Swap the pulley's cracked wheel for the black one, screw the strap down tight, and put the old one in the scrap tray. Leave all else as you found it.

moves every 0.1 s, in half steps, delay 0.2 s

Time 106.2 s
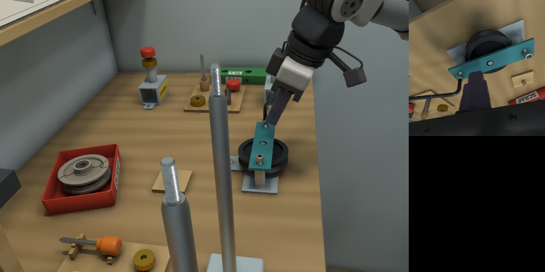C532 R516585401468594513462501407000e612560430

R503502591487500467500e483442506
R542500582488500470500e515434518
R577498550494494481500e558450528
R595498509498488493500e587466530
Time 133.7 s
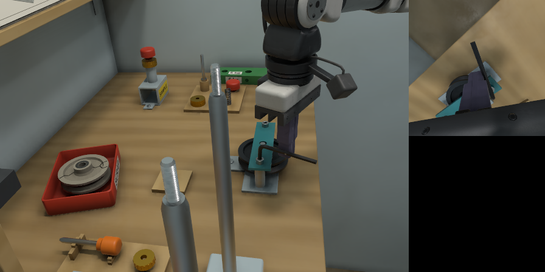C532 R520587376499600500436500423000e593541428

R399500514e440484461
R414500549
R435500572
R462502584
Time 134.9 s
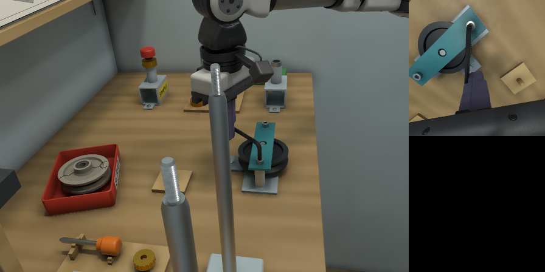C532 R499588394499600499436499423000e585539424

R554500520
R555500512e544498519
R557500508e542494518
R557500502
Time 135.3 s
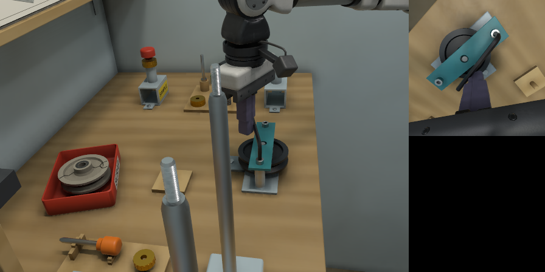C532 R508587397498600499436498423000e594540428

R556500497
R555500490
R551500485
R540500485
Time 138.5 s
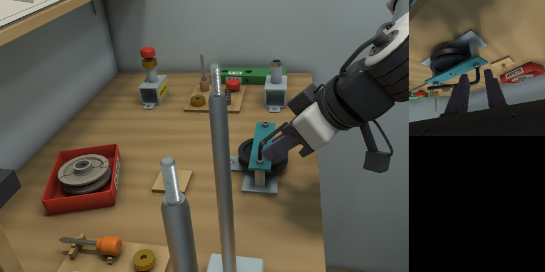C532 R515585378445572543439500421024e595535429

R492510505
R485520512
R482522513
R488518510
R493510506
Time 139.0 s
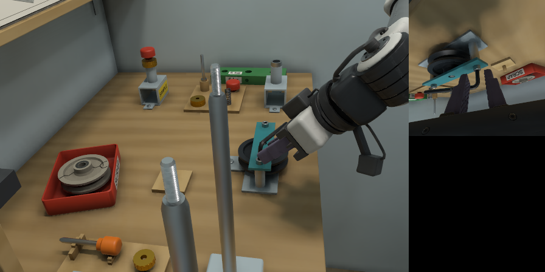C532 R513587380445572543439501421024e595536429

R497504501
hold
R500500500500500500476
hold
hold
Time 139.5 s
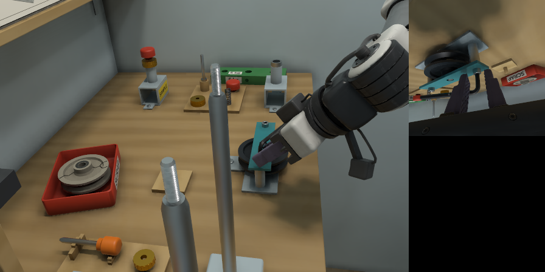C532 R512589381445572543439501421024e595537429

hold
hold
hold
hold
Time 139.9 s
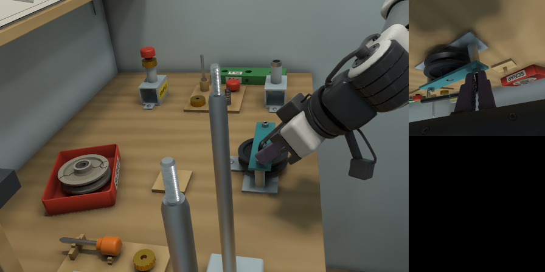C532 R512589381445572542439500420006e596537429

R500496500
R500492500
R500484500
R500482500
R500486500
hold
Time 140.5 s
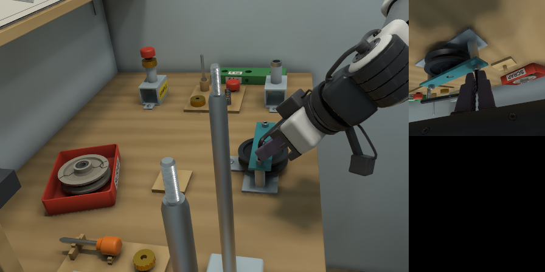C532 R512587381445572543439501421006e596537429

hold
hold
R500498500e498490499
R500492500497502501500
R501482498484506503500
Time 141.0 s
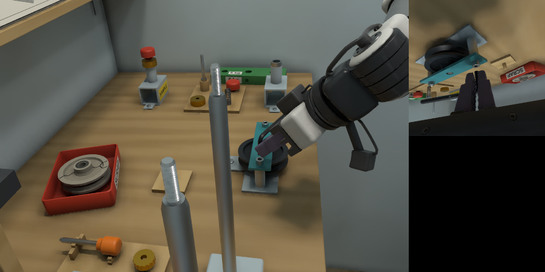C532 R512586381445572543439500421006e596536430

R499474497470510506500
R498472499463512508500
R496472499463512508500
R493470502462514505500e530522507
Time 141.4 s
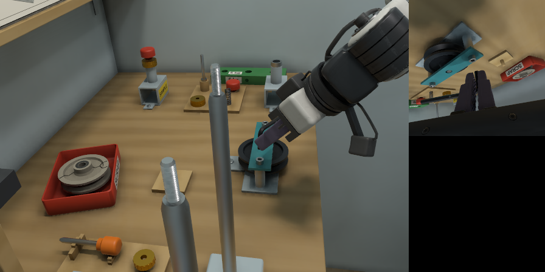C532 R512582380445576535436488424006e599537431

R492470504463514503500
R491474507463514503500
R490476511461514501500
R488480515462516499500
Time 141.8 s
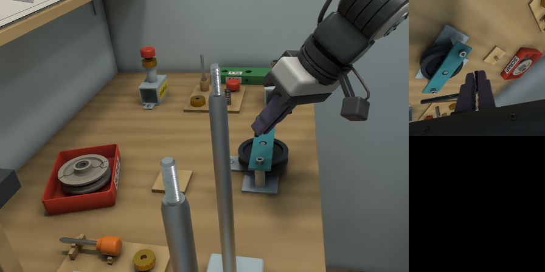C532 R510576381445581519430467437006e605542432

R486482516462516499500
R485486518463516497500
R484490520463516495500e508524496
R484494520463516495500e506520496
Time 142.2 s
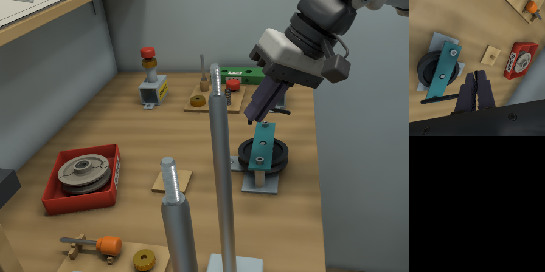C532 R508572384446584503423453457006e609549432

R484496520464516493500
R483498522465516491500
R483498522465516491500
R483502522464516489500
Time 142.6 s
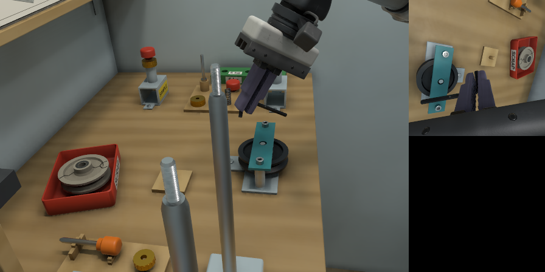C532 R505571388450585486417448479006e610554432

R483504522464516487500
R484506520467516486500
R484506520467516486500
R486506520465514485500e488510493
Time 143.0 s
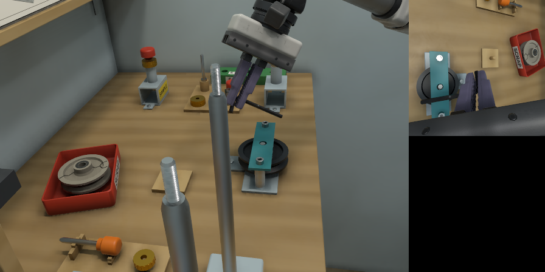C532 R501571392454584470412453502006e609559430

R486508520466514483500e485506494
R486510520468514482500e481504493
R487512519469514480500
R487514519468514477500
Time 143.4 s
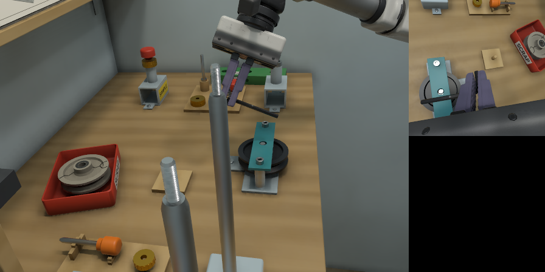C532 R498573396460580455408466521006e606561428

R487516519469514476500
R487518517470512476500
R487520517474512478500
R486524520482508485500
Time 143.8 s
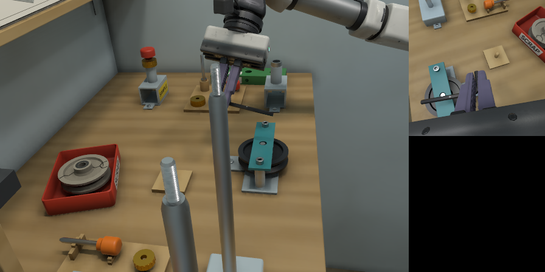C532 R496576400467573441407488536006e601562426

R485528522
R490520515
hold
hold
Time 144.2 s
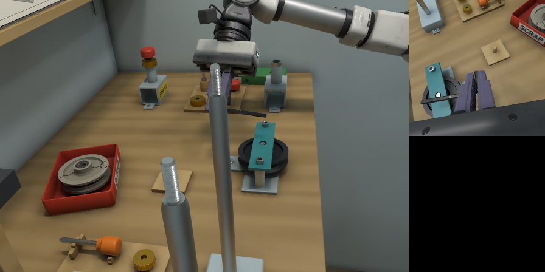C532 R493581404471569434408500540006e596563424

hold
B505500500
B517501500
B533503500
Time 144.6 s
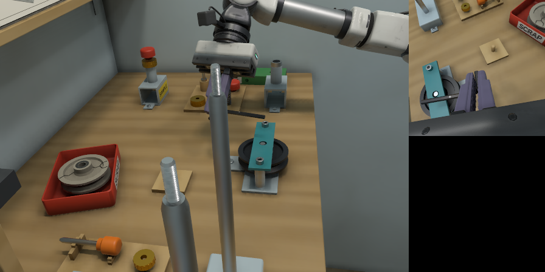C532 R493581404471570435409499540006e596563424

B546504500
B551505501
B548504501
B536503500
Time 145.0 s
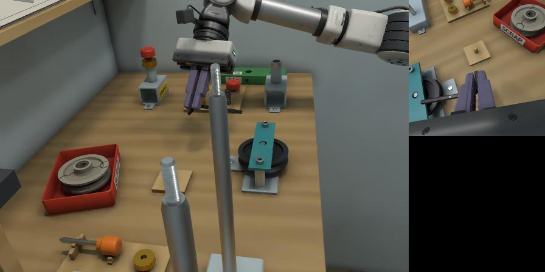C532 R481581412471570435409499540006e586563430

B518501500
hold
hold
hold
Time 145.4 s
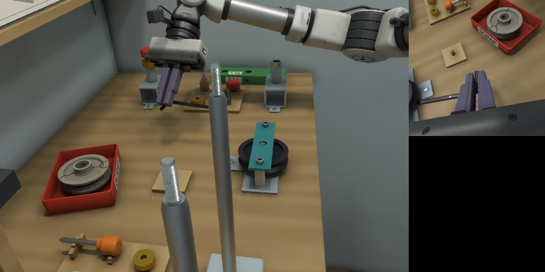C532 R469582418471570434408500540006e572563438

hold
hold
hold
hold
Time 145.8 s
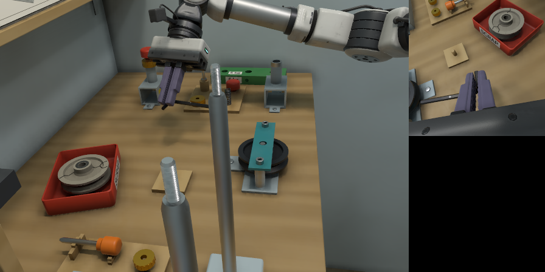C532 R470581418471570434408499540006e573563438

hold
R490502515
R477508534
R466530551
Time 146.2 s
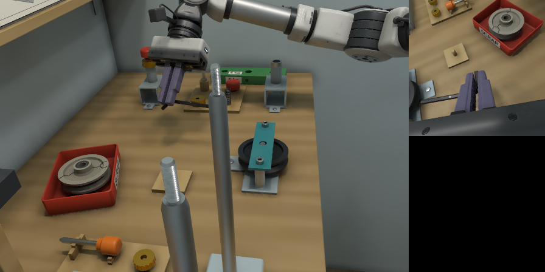C532 R470581418471570434408499540006e573563438

R462554556
R471576545500502500500
R481586527
R493576512
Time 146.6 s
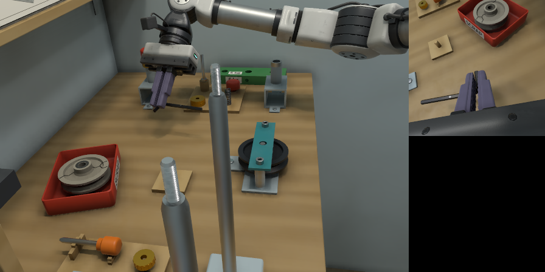C532 R463589428471569434408500540006e565560435

R497552503
R500532500
R500520500
R500512500e501498503
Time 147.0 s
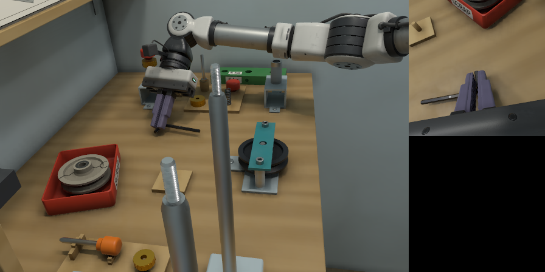C532 R462602430471569434409500541006e561563431

R500504500500500500522
R500502500
hold
hold
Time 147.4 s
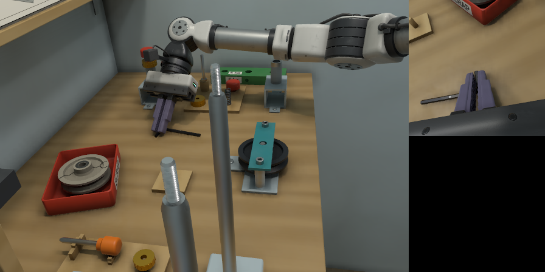C532 R462604430471569434409500541006e561563431

hold
hold
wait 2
R501468498
R503432497
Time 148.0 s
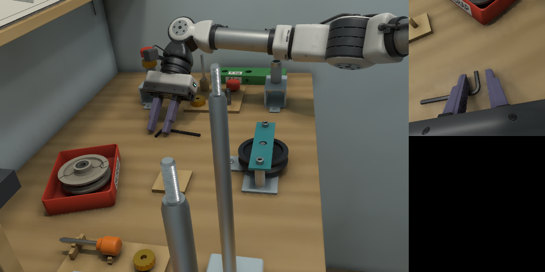C532 R462604430470569434409499541027e562563431

R513406483500500500500
R524408469500500500532
R531418456e542494526
R533430452
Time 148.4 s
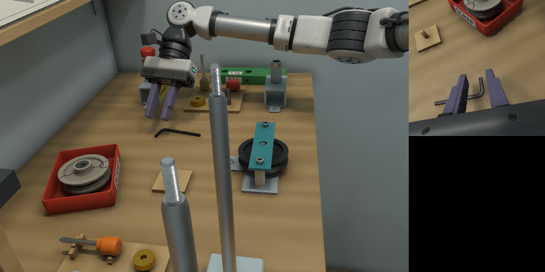C532 R463593429470569434409500541028e564561433

R528450459
R519466471
R510484485
R505494493
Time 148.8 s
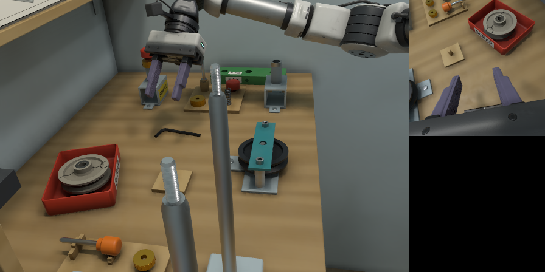C532 R469579420470570435409499541056e572560438

hold
hold
hold
hold
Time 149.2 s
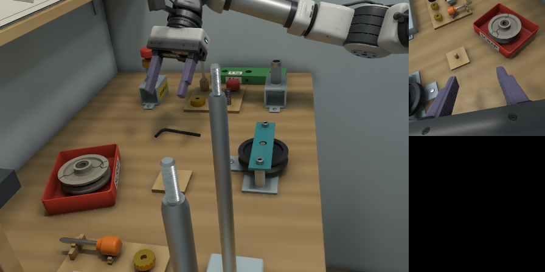C532 R470576418470570435409499541060e573561438

hold
hold
hold
hold
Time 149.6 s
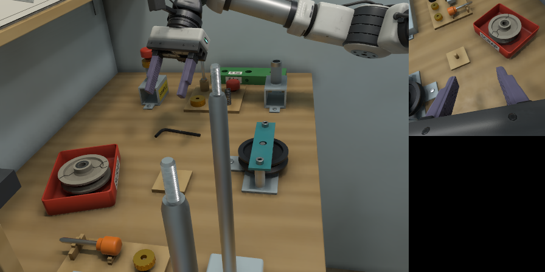C532 R470576418470569434409499541060e573561438

hold
hold
hold
hold
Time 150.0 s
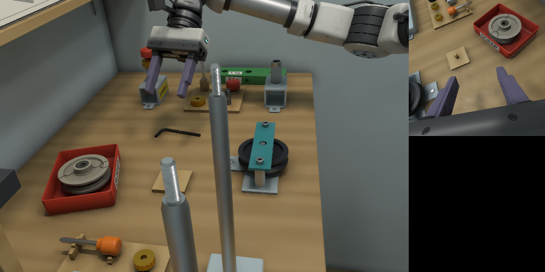C532 R470576418470569434409499541060e573561438

done
